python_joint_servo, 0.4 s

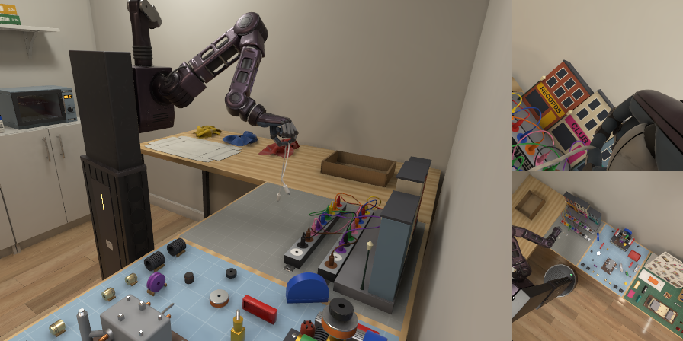R joints 141 32 95 139 -24 -71 -149, 136 -579 247, 6 -48 -87, 35 -81 47, 0, tips 15 32 90, 17 42 91, 6 38 53, -8 36 47, -18 35 43. Torso joints 664. Base. Camera -612 -1045 490, 74 58 -35, 63 -78 3
arm.servo_j([2.468, 0.556, 1.651, 2.427, -0.426, -1.245, -2.598])
arm.gripper.move(0.000)
arm.move_thumb(0.015, 0.032, 0.090)
arm.move_index(0.017, 0.042, 0.091)
arm.move_middle(0.006, 0.038, 0.053)
arm.move_ring(-0.008, 0.036, 0.047)
arm.move_little(-0.018, 0.035, 0.043)
torso.move(0.664)
base.move(0.000, 0.000, 0.000)

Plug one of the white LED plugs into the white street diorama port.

arm.servo_j([2.436, 0.609, 1.692, 2.447, -0.409, -1.237, -2.619])
arm.move_thumb(0.016, 0.040, 0.086)
arm.move_index(0.018, 0.033, 0.085)
arm.move_ring(-0.008, 0.035, 0.047)
